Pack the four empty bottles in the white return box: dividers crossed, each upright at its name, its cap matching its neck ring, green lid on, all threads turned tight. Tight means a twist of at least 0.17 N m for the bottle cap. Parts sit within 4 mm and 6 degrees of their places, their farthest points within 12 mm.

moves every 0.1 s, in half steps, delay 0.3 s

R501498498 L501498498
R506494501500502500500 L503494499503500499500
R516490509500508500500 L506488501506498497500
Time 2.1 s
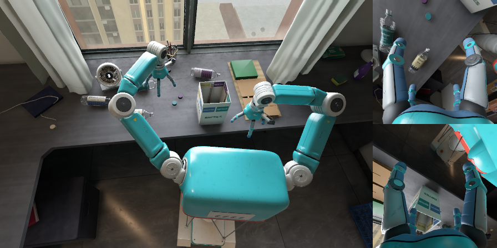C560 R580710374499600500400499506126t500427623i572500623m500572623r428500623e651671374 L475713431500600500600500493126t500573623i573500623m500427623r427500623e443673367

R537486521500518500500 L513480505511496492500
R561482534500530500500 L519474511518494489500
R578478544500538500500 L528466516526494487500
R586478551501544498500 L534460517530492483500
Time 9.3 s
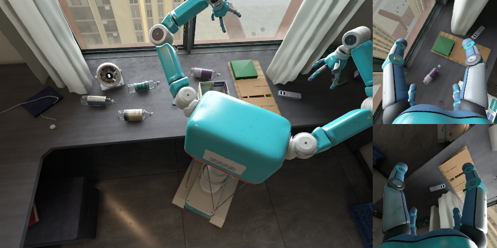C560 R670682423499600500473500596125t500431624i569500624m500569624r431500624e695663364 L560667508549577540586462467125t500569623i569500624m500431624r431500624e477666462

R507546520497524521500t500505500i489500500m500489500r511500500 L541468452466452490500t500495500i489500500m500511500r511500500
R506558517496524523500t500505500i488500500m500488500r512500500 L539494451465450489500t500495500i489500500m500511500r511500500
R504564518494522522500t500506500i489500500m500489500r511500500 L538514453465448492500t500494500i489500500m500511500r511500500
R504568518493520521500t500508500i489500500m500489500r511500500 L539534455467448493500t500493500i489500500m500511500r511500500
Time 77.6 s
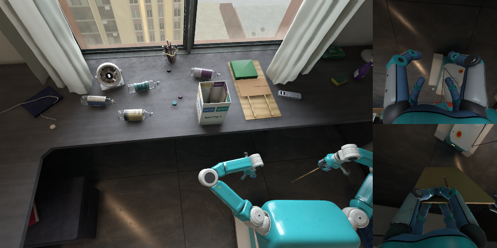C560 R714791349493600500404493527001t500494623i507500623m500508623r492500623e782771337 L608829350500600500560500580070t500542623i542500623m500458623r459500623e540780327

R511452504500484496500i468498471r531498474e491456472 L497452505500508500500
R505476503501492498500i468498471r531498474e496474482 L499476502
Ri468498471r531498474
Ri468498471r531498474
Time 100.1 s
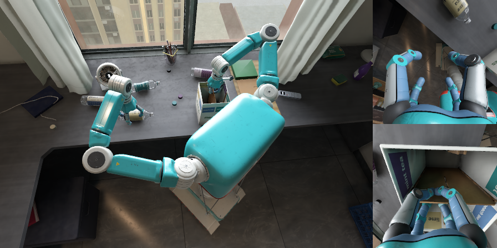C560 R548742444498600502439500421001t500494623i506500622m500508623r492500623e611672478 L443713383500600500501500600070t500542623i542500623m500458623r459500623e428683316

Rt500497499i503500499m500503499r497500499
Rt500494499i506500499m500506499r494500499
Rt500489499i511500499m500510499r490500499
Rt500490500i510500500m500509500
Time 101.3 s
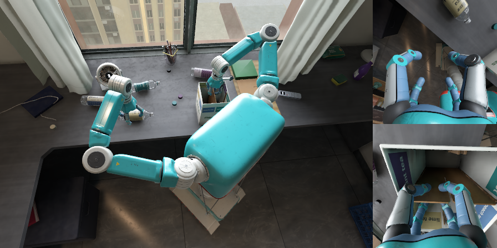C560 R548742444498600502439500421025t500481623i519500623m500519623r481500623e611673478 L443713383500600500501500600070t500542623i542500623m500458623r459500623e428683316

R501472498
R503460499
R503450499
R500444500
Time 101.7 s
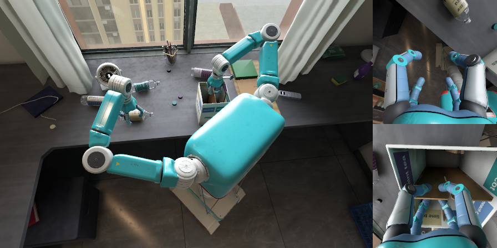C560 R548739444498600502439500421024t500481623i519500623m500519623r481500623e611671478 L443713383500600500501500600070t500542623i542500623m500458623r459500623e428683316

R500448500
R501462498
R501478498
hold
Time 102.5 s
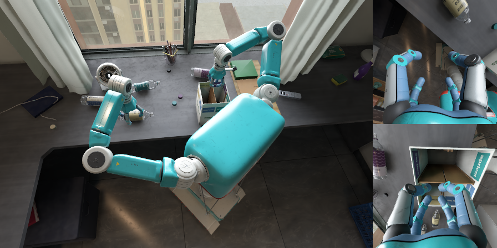C560 R548724444498600502439500421024t500481623i519500623m500519623r481500623e614666475 L443713383500600500501500600070t500542623i542500623m500458623r459500623e428683316

B500500497
B501500489
R501498498 B502500479
B502499469
R503498499 B503498461
L502498501 B504497454
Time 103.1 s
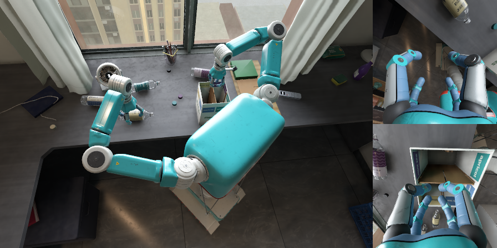C560 R549724444498600502438500421024t500481623i519500623m500519623r481500623e615666475 L443713384500600500502500600070t500542623i542500623m500458623r459500623e428683317

B504496448
L501498503 B505494442
B506492438
R502498501 B506490437
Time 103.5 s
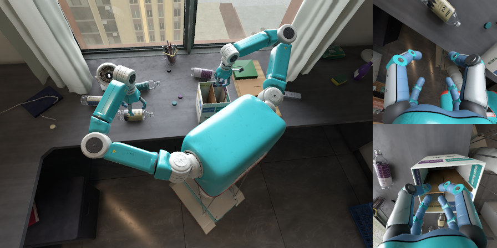C560 R558724445498600502430500429024t500481623i519500623m500519623r481500623e627666468 L446713397500600500513500599070t500542623i542500623m500458623r459500623e423683333

B505488435
B505485433
B505482433
B505480435
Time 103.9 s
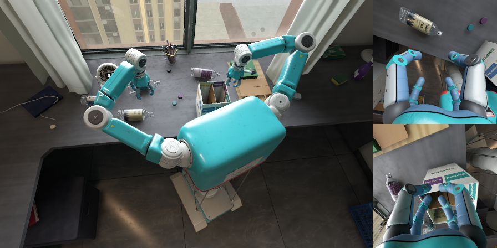C560 R575724445498600503417500445024t500481623i519500623m500519623r481500623e647666453 L455713422500600500533500594070t500542623i542500623m500458623r459500623e420683363

L502498501 B504477438
B503474441
B503471445
B503468447
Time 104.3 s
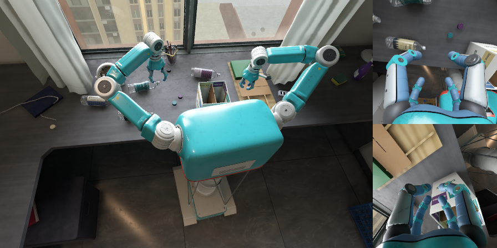C560 R594724441499600503405500467024t500481623i519500623m500519623r481500623e666666431 L473713448500600500556500583070t500542623i542500623m500458623r459500623e423683401

B504466450
B505463455
B505461461
R500498500 B506459467
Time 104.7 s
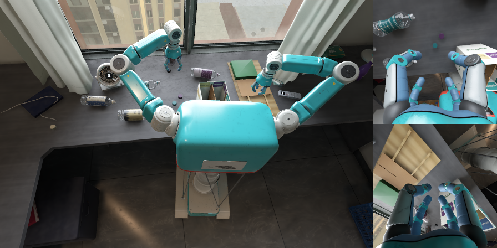C560 R610724433500600503401500490024t500481623i519500623m500519623r481500623e678666407 L493713468500600500573500568070t500542623i542500623m500458623r459500623e435683433

B507458463
B508457471
B508455489
B507454499
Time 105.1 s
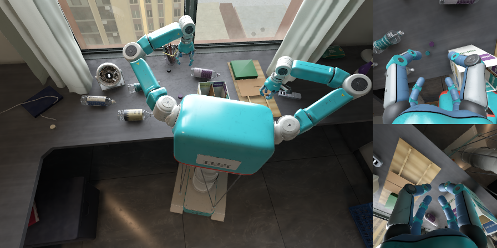C560 R620724426500600503400500506024t500481623i519500623m500519623r481500623e683666388 L510713478500600500583500556070t500542623i542500623m500458623r459500623e446683453

L496496495 B505454507
L497496494
hold
hold
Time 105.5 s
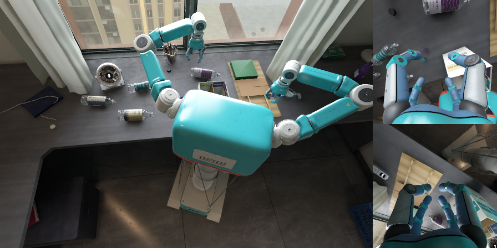C560 R626725421501600503401500515024t500481623i519500623m500519623r481500623e685666378 L521713484500600500588500547070t500542623i542500623m500458623r459500623e456683465

L503496499
R500498500
hold
hold
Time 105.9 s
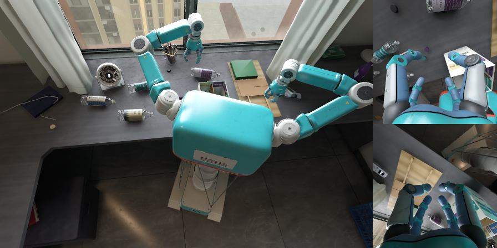C560 R625724422501600503401500513024t500481623i519500623m500519623r481500623e685666380 L519713483500600500587500549070t500542623i542500623m500458623r459500623e453683462

hold
hold
hold
R494494510501498498500t500505500i495500500m500495500r506500500 L513494501500506496500t500495500i495500500m500505500r505500500e504492500 B500500500
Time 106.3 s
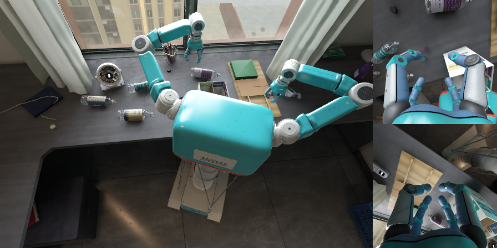C560 R625724422501600503401500514024t500481623i519500623m500519623r481500623e685666380 L520713483500600500587500549070t500542623i542500623m500458623r459500623e454683463

R491492525505496496500 L532494504501512489500e509486500
R491500548508494493500t500505500m500495500 L558506507505524480500t500495500i495500500m500505500r505500500e518502508
R489518576510490490500t500503499i496500499m500496499r505500498 L569522516508532473500t500496500i493500499m500507499r507500499
R494538593511488488500t500510495i486500493m500486493r514500492 L578548521511538467500t500486496i480500494m500521494r520500494
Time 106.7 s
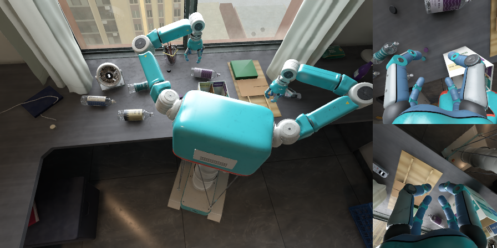C560 R625724422501600503401500514023t500482623i518500623m500518623r482500624e684666380 L521713484501600500588499547068t500541623i541500623m500459623r459500623e455682463

R507552586514490487500t500501500i498500500m500499500r500500499 L582560517514538467500t500499500i499500500m500501500r501500500
R519560577513490489500r497500501 L587566512516538468500t500503501i504500501m500495501r495500501
R525566574513492489500t500496502r495500503e488532537 L587572517518538469500
R531570572511492488500r497500502 L581578518518536471500
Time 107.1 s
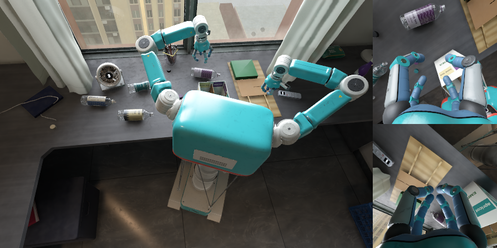C560 R623728438507599510400507507009t500489622i511500622m500511622r490500622e679668392 L535718487520598503594480526051t500533622i531500622m500469622r469500622e458687465

R534570570511492488500 L576580515520532472500
R539570565510492490500 L575580513523530472500
R542568565510492490500 L573582513525528473500
R547568563509492489500 L570582514526528474500
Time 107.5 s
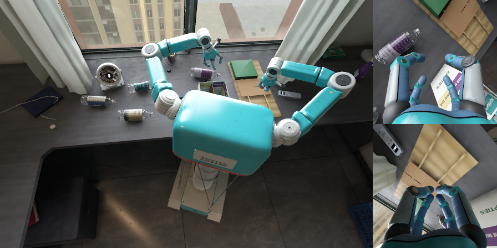C560 R628743456515597520401515501011t500488623i512500623m500512623r488500623e676675402 L555734491543590505590457495057t500535623i535500623m500465623r465500623e464701469

R552568559508492491500 L572584515526526474500
R558566556509494492500e494538515 L573584513526524474500
R563562551508494493500e496536511 L571582512527524476500
R564554545506494494500 L567578512529520477500
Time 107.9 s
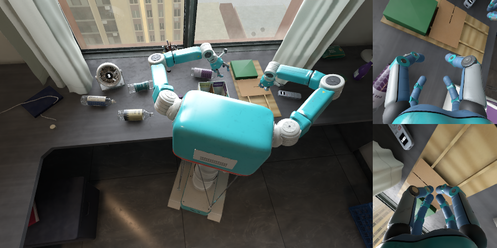C560 R638759471521594527403523497012t500487623i512500623m500512623r487500623e675685407 L571752494562578508576443468058t500536623i535500623m500464623r464500623e470717468

R564546536504496493500 L563570510525518480500
R551532524503498495500 L547550506520512486500
R531518515 L529528505512506491500
R512504507503500499500 L512512502507504495500
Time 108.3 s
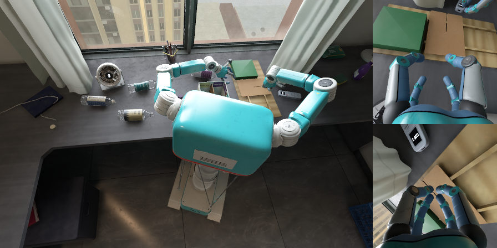C560 R651773483525591533404528493012t500487623i512500623m500512623r487500623e674694410 L587770497577563510557440445058t500536623i535500623m500464623r464500623e479733465

hold
R499496497
hold
hold
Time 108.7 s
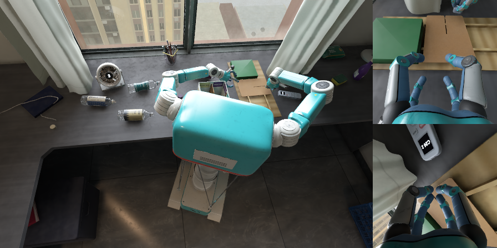C560 R659778487527590534405531493012t500487623i512500623m500512623r487500623e674698410 L595778499582556510548441435058t500536623i535500623m500464623r464500623e486740462

hold
R501498498 L501496498
R501500498 L502496497
R500502496 L503496495500502500500
R499504493 L504496493
R501504494 L504496493500502500500
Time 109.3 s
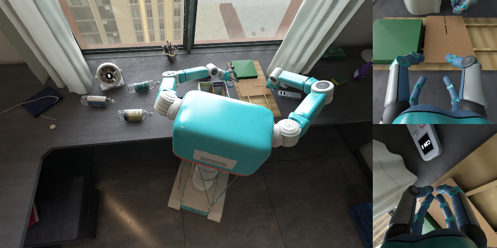C560 R659778487527590535405531493012t500487623i512500623m500512623r487500623e674698410 L595778499582556511548442435058t500536623i535500623m500464623r464500623e486740462

R501506494 L504498493
R501506494
R501506494 L499498497
R501506494
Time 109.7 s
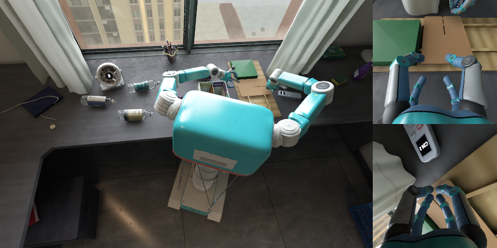C560 R659780486527590535405531493012t500487623i512500623m500512623r487500623e674699409 L596778498582556509547442434058t500536623i535500623m500464623r464500623e487740462

R502506492
R501506494
R500508496
R499508497
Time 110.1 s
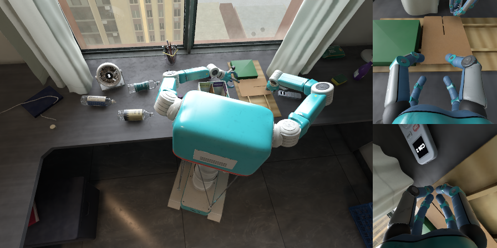C560 R660782485527590535405531493012t500487623i512500623m500512623r487500623e675700409 L596778497582556509547441434058t500536623i535500623m500464623r464500623e487740462

R499508497
R499508497
R499508497
R500508500
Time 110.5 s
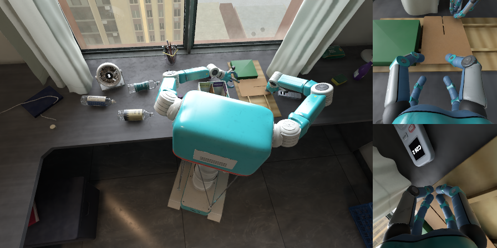C560 R660784484527590535405531493012t500487623i512500623m500512623r487500623e675701409 L596778497582556509547441434058t500536623i535500623m500464623r464500623e487740462

R500508500
R501508498
R502510497m500503501
R501496498i501500501m500505502
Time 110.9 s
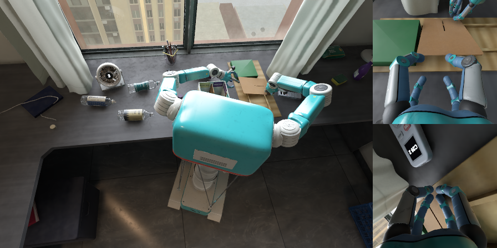C560 R660786484527590535405531493011t500487623i512500623m500511622r487500623e675702409 L596778497582556509547441434058t500536623i535500623m500464623r464500623e487740462

Rm500506503
Ri502500501m500506503
Rm500506503
Rm500506503
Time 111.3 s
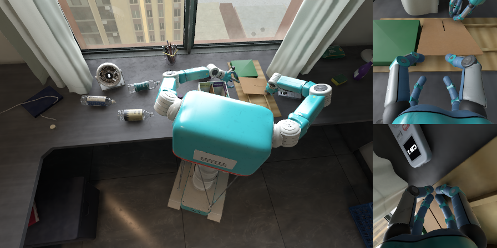C560 R660786484527590535405531493010t500487623i512500623m500510622r487500623e675703409 L596778497582556509547441434058t500536623i535500623m500464623r464500623e487740462

Rm500506503
R499498497 L503496499t500495500i495500500m500505500r505500500
Rm500507503 L510496499
L521496500t500494500m500505500
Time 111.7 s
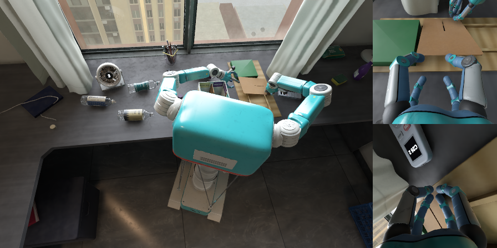C560 R660786484527590535405531493011t500487623i513500623m500511622r487500623e675703409 L596778497582556509547441434058t500536623i535500623m500464623r464500623e487740462

R499500497m500507503 L529496502t500494500i495500500m500505500r505500500
L534498501t500495500i495500500m500505500r504500500
L534500501t500494500m500505500r504500500
Rm500508503 L531502502t500495500i495500500m500505500r504500500
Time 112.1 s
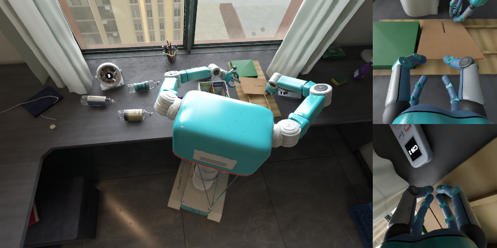C560 R660786484527590535405531493011t500487623i513500623m500511623r487500623e675703409 L599778498582556509547441434048t500530623i531500623m500469623r469500623e490740462

L526502503t500495500i495500500m500505500r504500500
L518502501t500495500i495500500m500505500r504500500
Lt500495500i495500500m500505500r504500500
R499500497 Lt500495500i495500500m500505500r504500500
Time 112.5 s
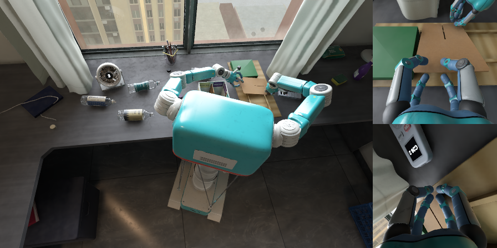C560 R660786484527590535405531493011t500487623i513500623m500512623r487500623e675703409 L607779498582556509547441434035t500523623i525500623m500475623r473500623e498739461

Rm500509503 Lt500495500i495500500m500505500r504500500
Lt500495500i495500500m500505500r504500500
Lt500495500i495500500m500505500r504500500
Lt500495500i495500500m500505500r505500500
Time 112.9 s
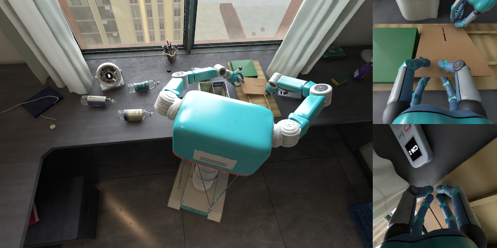C560 R660786484527590535405531493011t500487623i513500623m500512623r487500623e675703409 L608779498582556509547441434024t500517623i520500623m500480623r478500623e501739461

Lt500494500i495500500m500505500r505500500
Rm500509503 Lt500500499i495500500m500505500r505500500
Lt500501499i495500500m500506500r505500500
Li494500500m500506500r505500500
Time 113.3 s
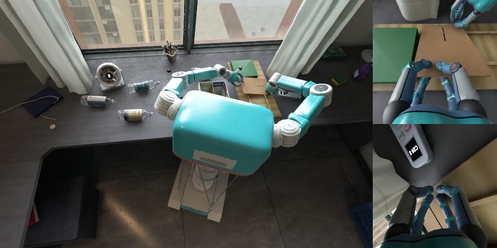C560 R660786484527590535405531494012t500487623i513500623m500512623r487500623e675703409 L608779498582556509547441434014t500512624i515500623m500485623r483500623e501739461

Li499500500r505500500
L501498498i500500499m500501499r505500500
Rm500509504 Lt500497499i493500496m500508496r505500497
Lt500489494i480500489m500519488r516500490
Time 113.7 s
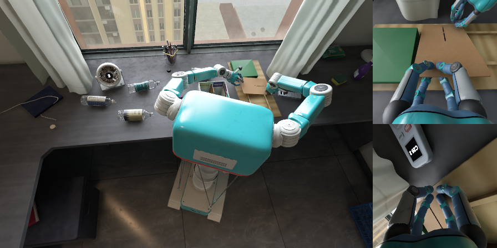C560 R660786484527590535405531494012t500487623i513500623m500512623r487500623e675703409 L608779499582556509547441434010t500512623i511500624m500489625r488500623e500739461

Lt500482488i470500479m500529478r525500480
Lt500482487i466500474m500532474r528500477
R497496496 Lt500484489
R495484493m500510503 Li467500475
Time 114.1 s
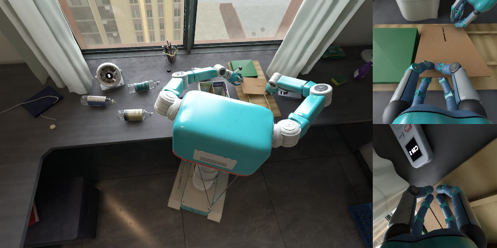C560 R660786484527590535405531494012t500487623i513500623m500512623r487500623e675703409 L608779499583556509547441434004t500508621i511500624m500491624r490500623e501739461

R491462488498502503500 L501494498t500485490m500531475
R487434479497506505500m500504501 L505478498
R480410470493508508500m500495498 L510458499t500486491i469500476m500529477r526500480
R475402463491510511500m500492497 L516444500t500491495i475499483m500523484r520499487
